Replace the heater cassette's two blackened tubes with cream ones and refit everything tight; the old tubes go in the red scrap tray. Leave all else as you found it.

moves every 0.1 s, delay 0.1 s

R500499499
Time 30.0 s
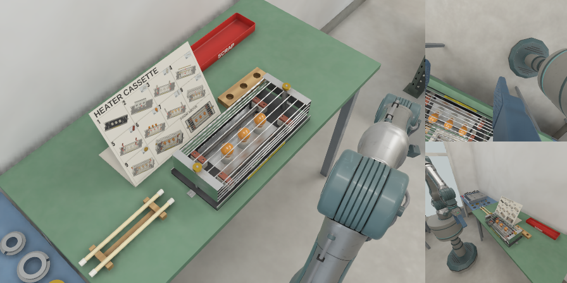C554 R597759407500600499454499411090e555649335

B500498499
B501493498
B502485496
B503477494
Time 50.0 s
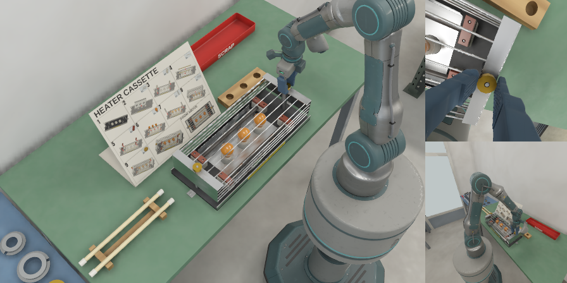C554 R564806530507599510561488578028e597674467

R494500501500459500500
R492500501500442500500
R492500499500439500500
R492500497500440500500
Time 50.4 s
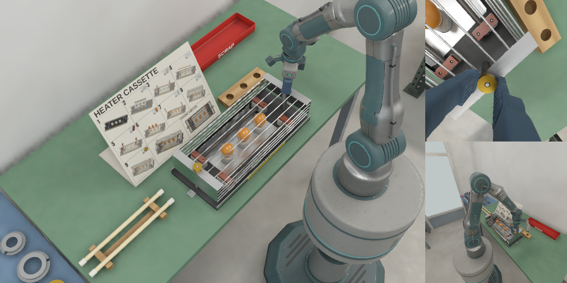C554 R562806531501599512510488599028e598674467

R492499496500441500500
R493499494500442500500
R494500493500442500500
R496500491500441500500
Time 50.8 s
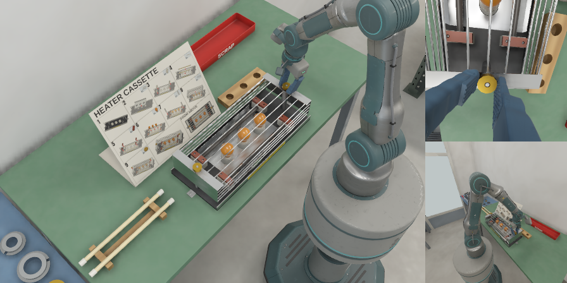C554 R559806530492599509435488575028e599674466

R497500490500439500500
R499500489500438500500
R501500489500437500500
R503500489500436499500
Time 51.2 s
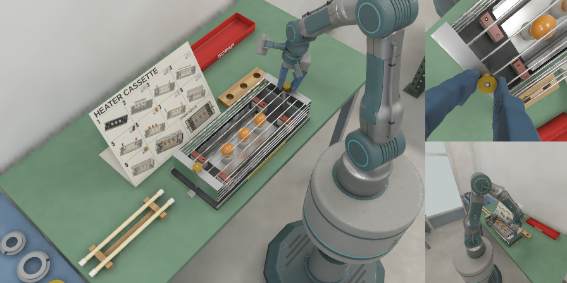C554 R558805528487599500401487501028e599674468

R505500490499436499500
R507500491499436499500
R508500493499437499500
R509500494500437499500
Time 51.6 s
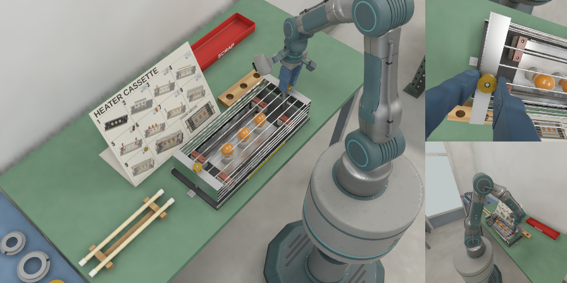C554 R559805524493599490446488417028e598675471

R510500496500436499500
R510500498500436499500
R510500500500436499500
R510500502500437499500
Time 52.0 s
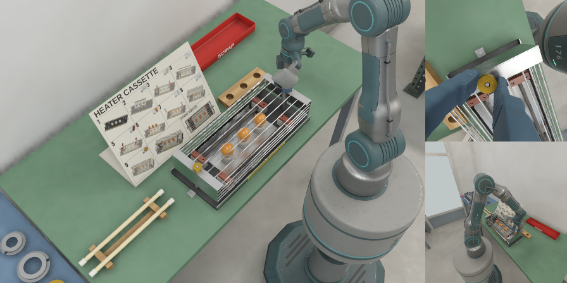C554 R562805523503599488519488403028e596676472

R508500504500437499500
R507500506500436499500
R505500507500436499500
R503500508500436499500
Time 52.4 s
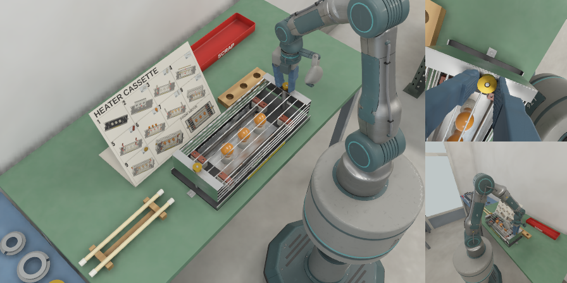C554 R565805525511599494588488453028e595676471

R501500508500437499500
R500500507501444499500
R499500504501466499500
R500500501501487499500
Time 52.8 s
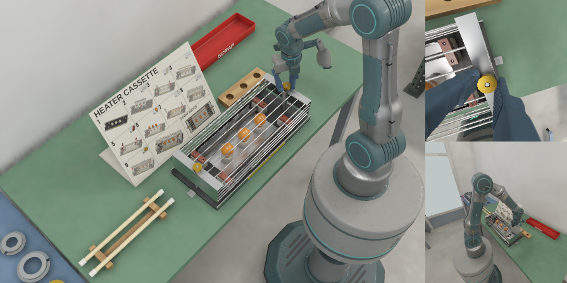C554 R565805528511599504594488531028e596675469

R500500500
hold
R500500500500499500510
R501499500
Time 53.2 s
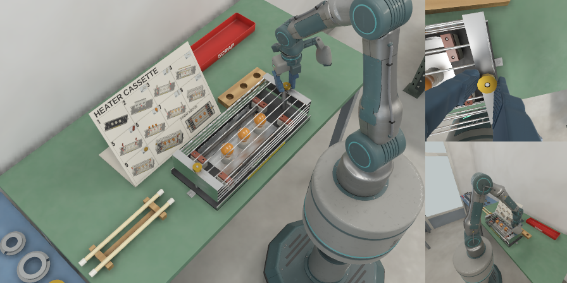C554 R565805528511599504593488535028e596675469

R502499500501500499500
R503497497501517499500
R504497493500541500500
R503497490500558501500
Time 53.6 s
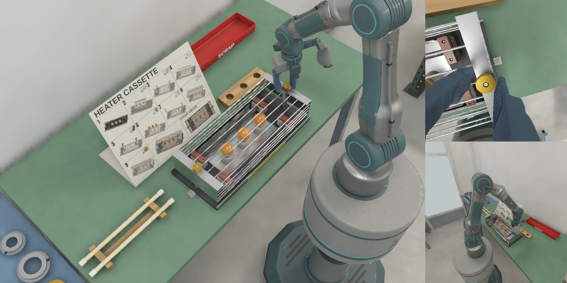C554 R566805528512599503597487521038e596675469

R500498489500563500500
R497499489500563500500
R494499490499563501500
R493499492499563501500
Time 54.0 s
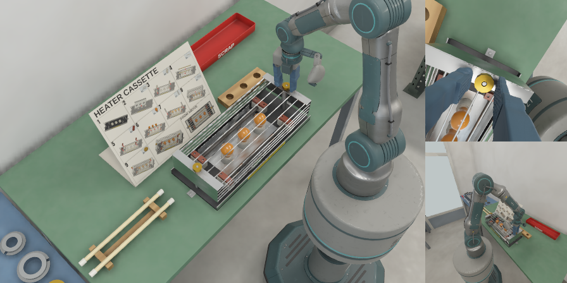C554 R565805524510599493578488439038e596675470

R492499494499562501500
R491499496500562500500
R490499498500563501500
R490499500500563501500
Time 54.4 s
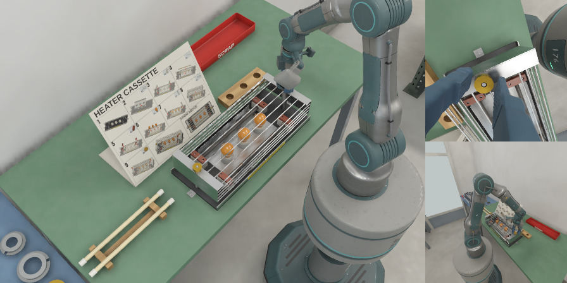C554 R561805522500599488491488401038e597675470

R490499503500562501500
R491499505500562501500
R493499506500562501500
R495498508500562501500
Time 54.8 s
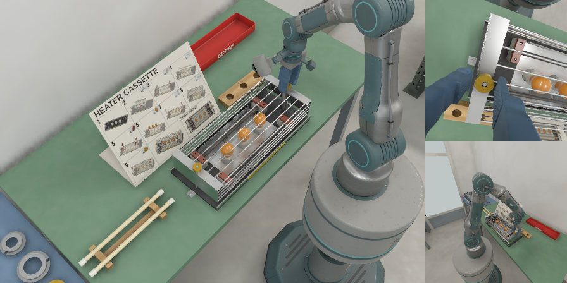C554 R558805524491599491424487436038e598675470

R497498509501563500500
R499499510501563500500
R502499509501562501500
R504499509500561501500
